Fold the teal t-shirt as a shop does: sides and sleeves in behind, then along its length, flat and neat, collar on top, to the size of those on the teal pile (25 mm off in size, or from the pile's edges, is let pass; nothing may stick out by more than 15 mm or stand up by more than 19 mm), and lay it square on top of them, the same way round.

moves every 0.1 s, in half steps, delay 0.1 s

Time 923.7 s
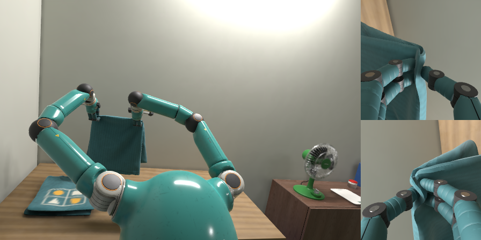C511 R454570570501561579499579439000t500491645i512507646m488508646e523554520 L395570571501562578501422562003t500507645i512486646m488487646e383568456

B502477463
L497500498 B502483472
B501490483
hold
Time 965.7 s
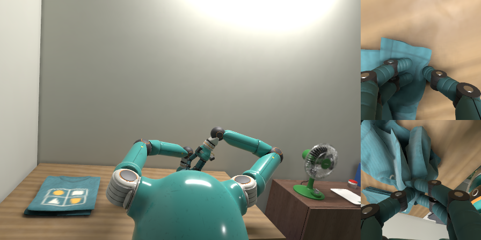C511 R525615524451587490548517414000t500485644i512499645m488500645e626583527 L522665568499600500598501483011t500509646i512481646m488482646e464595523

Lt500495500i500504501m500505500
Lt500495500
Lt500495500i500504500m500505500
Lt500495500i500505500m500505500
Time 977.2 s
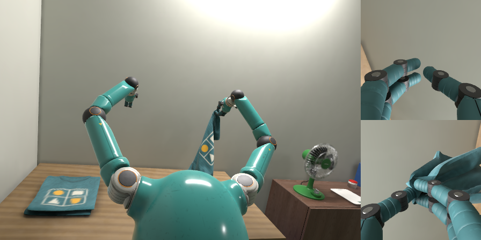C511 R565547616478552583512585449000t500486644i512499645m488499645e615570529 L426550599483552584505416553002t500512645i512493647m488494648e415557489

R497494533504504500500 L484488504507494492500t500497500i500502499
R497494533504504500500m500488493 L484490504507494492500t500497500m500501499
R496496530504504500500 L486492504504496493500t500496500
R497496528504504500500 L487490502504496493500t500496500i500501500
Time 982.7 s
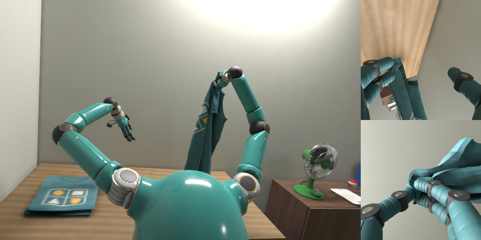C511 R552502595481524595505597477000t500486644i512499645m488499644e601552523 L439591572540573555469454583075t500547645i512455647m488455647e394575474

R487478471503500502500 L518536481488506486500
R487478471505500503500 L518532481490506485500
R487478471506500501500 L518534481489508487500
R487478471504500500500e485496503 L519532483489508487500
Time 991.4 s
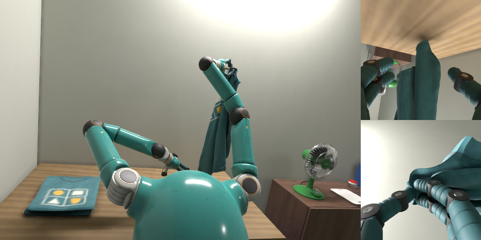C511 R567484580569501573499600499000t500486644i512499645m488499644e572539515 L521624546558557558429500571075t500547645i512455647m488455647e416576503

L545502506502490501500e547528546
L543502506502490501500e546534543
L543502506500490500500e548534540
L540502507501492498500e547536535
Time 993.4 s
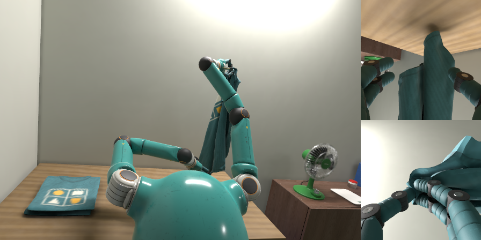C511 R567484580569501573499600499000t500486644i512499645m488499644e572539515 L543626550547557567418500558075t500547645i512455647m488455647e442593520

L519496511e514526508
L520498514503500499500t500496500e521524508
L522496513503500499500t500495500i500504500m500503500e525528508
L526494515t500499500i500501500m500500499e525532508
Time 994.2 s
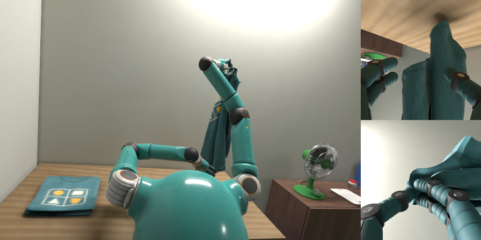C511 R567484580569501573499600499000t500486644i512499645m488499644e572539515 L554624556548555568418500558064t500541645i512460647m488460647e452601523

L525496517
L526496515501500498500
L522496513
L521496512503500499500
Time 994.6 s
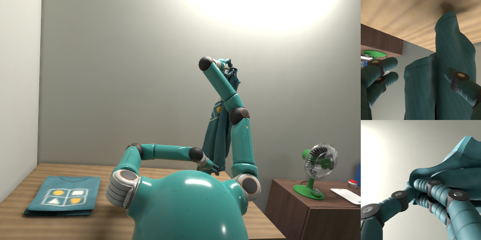C511 R567484580569501573499600499000t500486644i512499645m488499644e572539515 L559623559548554569418500558064t500541645i512460647m488460647e456602524

L519496511503500499500
L516498509
L509498505501500498500
hold
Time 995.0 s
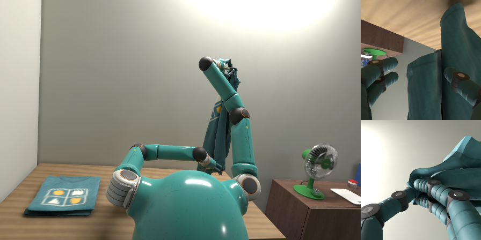C511 R567483580569501573499600499000t500486644i512499645m488499644e572539515 L563622562549553569418500558064t500541645i512460647m488460647e460602524

hold
L504500505e500492500
L507500511
L510498515
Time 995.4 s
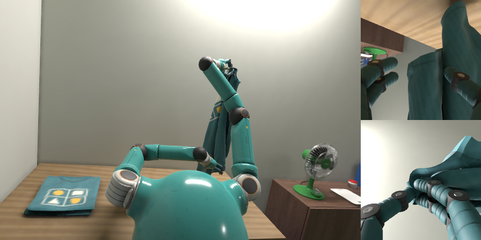C511 R567484580569501573499600499000t500486644i512499645m488499644e571539515 L564622563549553569418500558064t500541645i512460646m488460647e461601524

L513498517
L515498518
L514498520
L516498521
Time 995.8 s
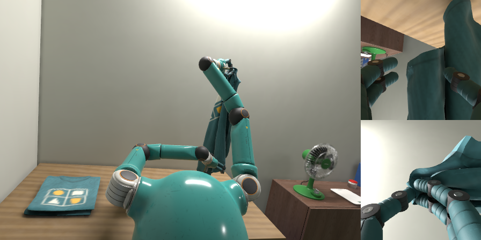C511 R567483580569501573499600499000t500486644i512499645m488499644e571539515 L566622566549553569418500558064t500541645i512460646m488460647e464601524

L517500522
L517500522
L519498523
L519498523500502500500
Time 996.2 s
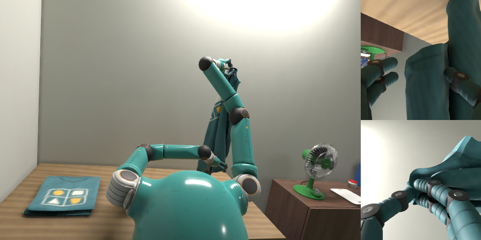C511 R567484580569501573499600499000t500486644i512499645m488499644e571539515 L570622572549553569418500558064t500541645i512460646m488460647e469601523

L516498524
L516498521
L516498521
L515498518
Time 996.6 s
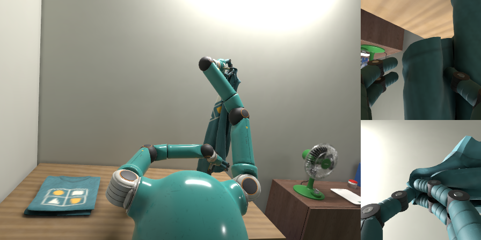C511 R567484580569501573499600499000t500486644i512499645m488499644e571539515 L574621577549553569419500558064t500541645i512460646m488460647e473601523

L513500517
L511500516e515494497
L509500512e511490497
L505498508e504496498
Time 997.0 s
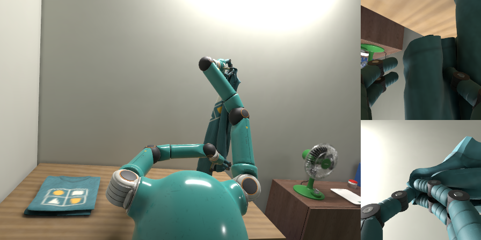C511 R567484580569501573499600499000t500486644i512499645m488499644e571539515 L577621580549553569419500558064t500541645i512460646m488460647e476600522

hold
hold
hold
hold
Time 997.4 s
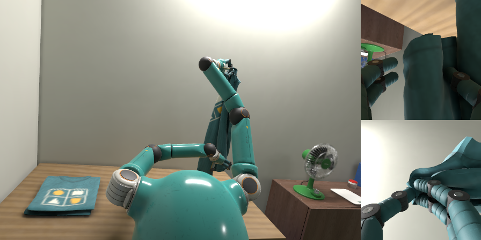C511 R567484580569501573499600499000t500486644i512499645m488499644e572538515 L578621581549553569419500558064t500541645i512460646m488460647e477600522

hold
hold
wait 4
L502500501500496500500t500496500i500504500m500504500
L502500504500492500500t500495500i500505500m500505500
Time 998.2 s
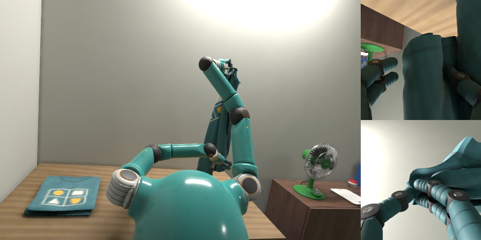C511 R567483580569501573499600499000t500486644i512499645m488499644e572538515 L577621581549553569419500558064t500541645i512460646m488460647e477600522

L503500506500490500500m500505500
L503500506500488500500t500495500i500505500m500505500
L503500506500486500500t500495500i500505500m500505500
L503500506500486500500t500495500i500505500m500505500
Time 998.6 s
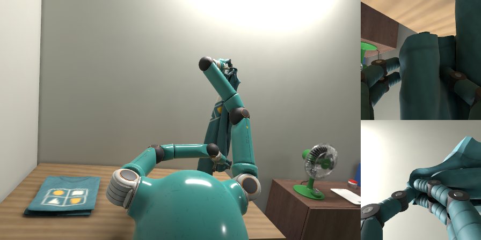C511 R567483580569501573499600499000t500486644i512499645m488499644e572538515 L578621582544553573414500551053t500536645i512466647m488466647e480599521

L502498508500490500500t500495500i500505500m500506500
L503498506500492500500t500495500i500505500m500506500
Lt500495500i500505500m500506500
L500500500500498500500t500495500i500505500m500506500
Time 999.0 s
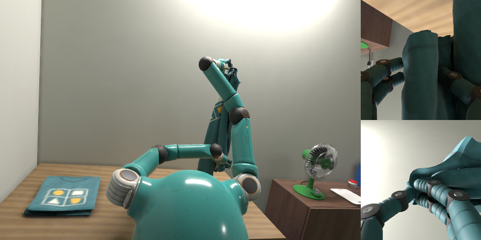C511 R567483580569501573499600499000t500486644i512499645m488499644e572538515 L579621584538553576411500545041t500530645i512471647m488472647e484599520

Lt500495500i500505500m500506500
L499500502t500495500i500505500m500506500
L498500503t500495500i500505500m500506500
Lt500495500i500505500m500506500
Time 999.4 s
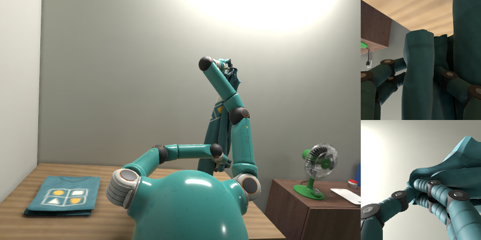C511 R567483580569501573499600499000t500486644i512499645m488499644e572538515 L578621584538553576410500544029t500524645i512477647m488479647e485599520

L496500502t500495500i500505500m500506500
Lt500495500i500505500m500506500
L499500502t500495500i500505500m500506500
L499500502t500495500i500505500m500506500
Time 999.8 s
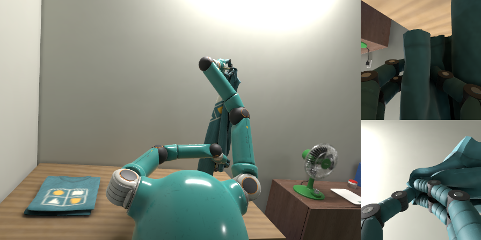C511 R567483580569501573499600499000t500486644i512499645m488499644e572538515 L578621584538553576410500544016t500517645i512483647m488486647e484599520

L499500502t500495500i500505500m500506499
L498500503t500495500i500505500m500506499
Lt500495500i500505500m500506500
L497500501t500495500i500505500m500505500
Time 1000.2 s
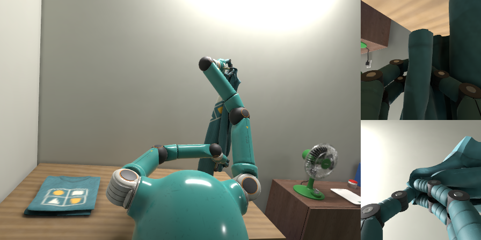C511 R567484580569501573499600499000t500486644i512499645m488499644e572538515 L578621585538553576410500544005t500512645i512488647m488492647e484599520

L497500501t500495500i500505500m500505500
Lt500495500i500506500m500507499
Lt500494500i500506500
Lt500498499i500507499
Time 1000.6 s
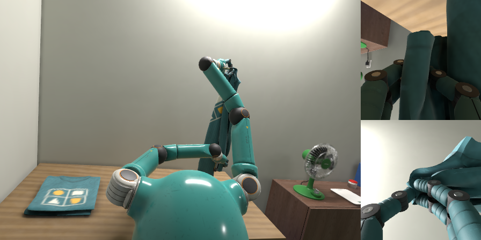C511 R567483580569501573499600499000t500486644i512499645m488499644e572538515 L577621585538553576410500544001t500511647i512491648m488493648e484599520

Li500508499m500504498
Lt500490496i500507497m500509496
Lt500481492i500512494m500515493
Lt500473486i500517490m500520489
Lt500473485i500519489m500522488
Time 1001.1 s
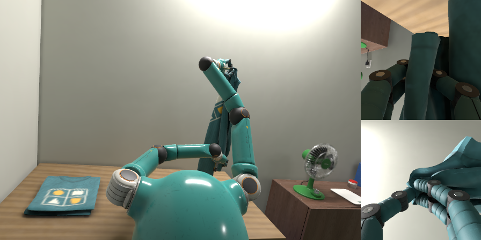C511 R567483580569501573499600499000t500486644i512499645m488499644e572538515 L577621585538553576410500544000t500511647i512494648m488494648e484599520

Lm500522489
Li500519490
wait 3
R500500500500498500500 L493500491501500503500
R502500501499496502500 L488500481
R503500499499494502500 L485500477500502504500
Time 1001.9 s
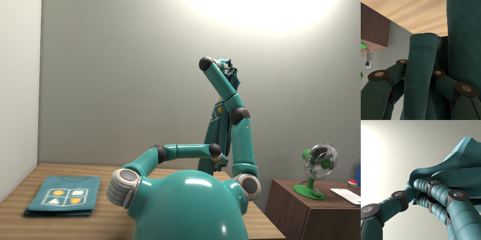C511 R567484581567502574499600498000t500486644i512499645m488499644e572538515 L576621583537553576410499544000t500510647i512494647m488494648e482599521

R503500499500492500500 L484500476501502505500
R502500501500492500500 L482498475501500505500
R503502502499494502500 L483498474499500506500
R502502501499494502500 L480496472500502507500
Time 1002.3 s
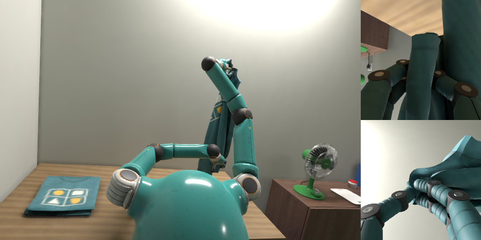C511 R568484581564502577499600498000t500486644i512499645m488499644e575539515 L573621579536554576411496545000t500510647i512494647m488494648e479598522

R502502501498492499500 L478496471500502507500
R502502501498492499500 L477498472500500507500e478482501
R504502500499492502500 L477496472500500507500e477480500
R504502500499490502500 L473494470500502507500e478486501
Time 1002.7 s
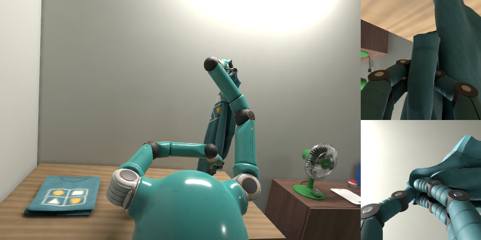C511 R568485581559504580499600497000t500486644i512499645m488499644e578539516 L568620572534555576412491546000t500510647i512494647m488494648e474596522

R503504502499490502500 L472494469500502507500
R502506504499490502500 L469494470500500507500
R502504501499490502500 L470492473500502507500
R503506502497490501500 L467492474500502507500
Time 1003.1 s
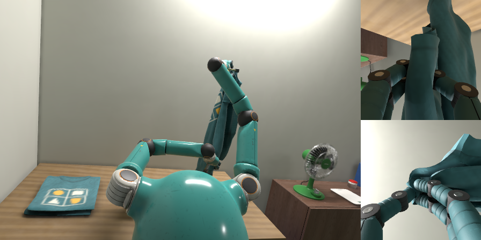C511 R569486582552505585497600496000t500486644i512499645m488499644e584540517 L560618565532557576413485547000t500510647i512494647m488494648e467593523

R502506504497490501500 L464492474501502510500
R502504504499490502500 L463490476501500510500
R503504502499490502500 L461490479501500510500
R503506502499490502500 L459490483501502510500
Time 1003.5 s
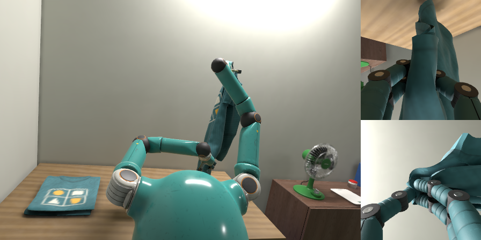C511 R569487583546507589497600494000t500486644i512499645m488499644e587541517 L553617560529558577414480547000t500510647i512494647m488494648e463591522

R502508504499490502500 L455490485501502510500e464482495
R501508505497488501500 L453488489501502510500e463478492
R502508504496488500500 L451486489502502513500
R502510504495490501500 L448484490501502514500
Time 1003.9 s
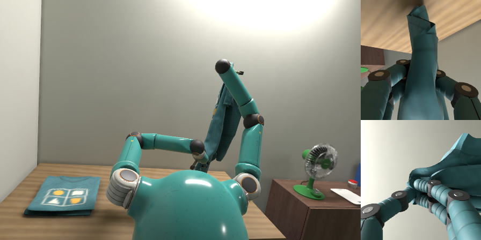C511 R569489584538509592497600492000t500486644i512499645m488499644e592544518 L541614557525559577417471549000t500510647i512494647m488494648e453586521

R500508504495488501500 L448480490501502514500
R500510507495488501500 L443478490503502515500
R503512506495488501500 L442476489503504515500
R503514506495488501500 L441474491501504514500e455472478
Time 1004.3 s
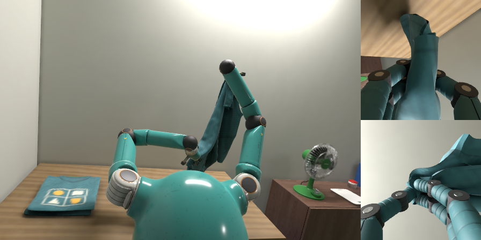C511 R569491585530513594497599488000t500486644i512499645m488499644e594545519 L531610555521560577422463550000t500510647i512494647m488494648e446583519

R502516508495490501500 L440472492503502515500
R500516507495488501500 L438470491503502515500
R499516509496488500500 L439468490502502517500
R501516510495488501500 L438466491502502517500
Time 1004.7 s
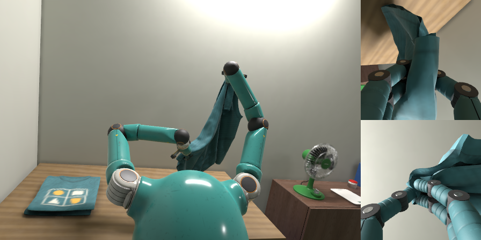C511 R569495587521517596497599483000t500486644i512499645m488499644e597547520 L517603553516561578428453551000t500510647i512494647m488494648e435578514

R502516508495488501500 L438466491501502514500
R500518507495488501500 L437464493501502514500e450478463
R499518509495488501500 L438462491503504515500
R499518509495488501500 L440464492503502515500
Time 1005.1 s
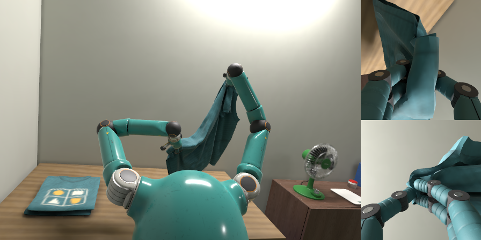C511 R569499589511521597498598479000t500486644i512499645m488499644e601550521 L501594551510561579436443552000t500510647i512494647m488494648e422572505

R500518507495488501500 L439464494503502515500
R502518508495490501500 L440464495503502515500
R500518507495490501500 L442464496503502515500
R498520508496490500500 L443460499503502515500
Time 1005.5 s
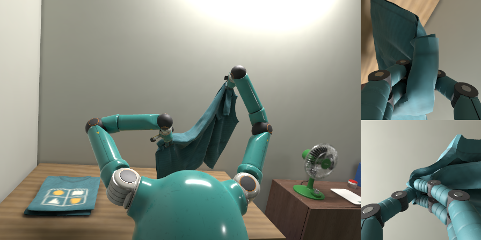C511 R569503591504525597499597475000t500486644i512499645m488499644e604552522 L489588550505560580443436552000t500510647i512494647m488494648e415571499

R498520508496492500500 L440458504501502514500
R498522508493494500500 L439458508501502514500e468490460
R495522509493492500500 L440456511503502515500
R496522507494492499500 L441454514504502514500
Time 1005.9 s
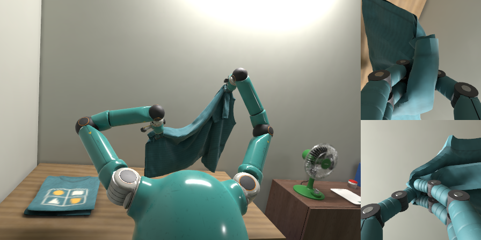C511 R568508593498529596501596471000t500486644i512499645m488499644e606555523 L476578551499560580451430552000t500510647i512494647m488494648e408569491

R498524508494494499500 L441454517502504513500
R495524509494494499500 L440454518501504514500
R495522509496492500500 L442454519504502514500
R496522507495492501500 L447456520504502514500
